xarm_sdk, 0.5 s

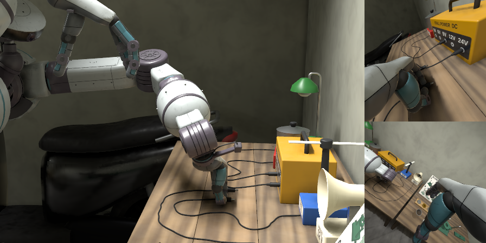R 494 -486 428, 0 0 -100, 100 0 0, 119, tips 21 -14 152, 30 130 154, 6 130 155. L 788 -106 -1, 18 -2 -98, -14 -99 0, 1, tips 24 -41 133, 27 -71 136, 9 -54 92. Base. Camera 659 -1546 558, 1 98 -22, 100 -1 0
right.set_servo_cartesian([494.0, -486.3, 427.7, 180.0, 0.0, 90.0])
right.set_gripper_position(850)
right.move_thumb(21.3, -13.6, 151.9)
right.move_index(30.0, 129.6, 153.6)
right.move_middle(5.7, 130.3, 154.5)
left.set_servo_cartesian([787.7, -106.2, -1.3, -179.8, -10.3, -8.3])
left.set_gripper_position(8)
left.move_thumb(24.1, -41.3, 133.0)
left.move_index(26.9, -71.2, 135.8)
left.move_middle(8.8, -54.5, 92.3)
base.move(0.0, 0.0, 0.0)

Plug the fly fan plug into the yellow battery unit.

right.set_servo_cartesian([494.5, -486.3, 427.4, 180.0, 0.0, 90.0])
left.set_servo_cartesian([788.0, -106.3, -2.6, -179.8, -10.3, -8.3])
left.set_gripper_position(0)
left.move_thumb(25.2, -47.8, 130.4)
left.move_index(28.2, -64.8, 132.5)
left.move_middle(8.8, -54.6, 84.7)
base.move(0.1, 0.0, 0.0)
